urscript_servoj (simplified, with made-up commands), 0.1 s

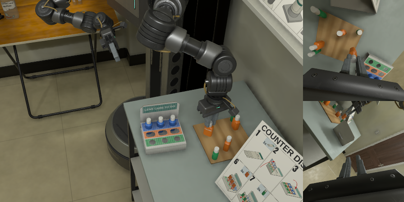R joints 62 8 -106 132 16 -54 -19, 304 181 1042, 27 93 -26, 35 16 92, 17. L joints 113 34 95 110 67 11 23, 205 670 999, 0 0 -100, 98 -19 0, 17. Torso joints 769. Base. Camera 898 1197 1964, -43 -55 -71, -80 60 2
right: servoj([1.0837, 0.1314, -1.8422, 2.2953, 0.2731, -0.9459, -0.3289])
right: rq_move(216)
left: servoj([1.9704, 0.5900, 1.6582, 1.9254, 1.1640, 0.1998, 0.4058])
left: rq_move(217)
set_torso([0.769])
set_base([0.000, 0.000, 0.0000])

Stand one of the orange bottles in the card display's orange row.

right: servoj([1.0856, 0.1300, -1.8420, 2.2948, 0.2719, -0.9472, -0.3259])
left: servoj([1.9735, 0.4647, 1.6992, 2.0059, 1.1399, 0.1929, 0.6063])
left: rq_move(226)
set_base([0.000, 0.000, 0.0004])
